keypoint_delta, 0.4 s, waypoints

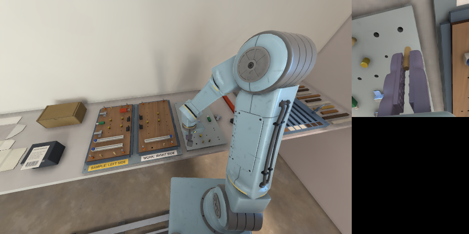R 67 575 345, 2 100 -8, -98 0 -18, 6. Base. Head 2 49. Camera 655, 0 76 65, 100 0 0

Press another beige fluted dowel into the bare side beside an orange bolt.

R356499483493501498505500501 E500500
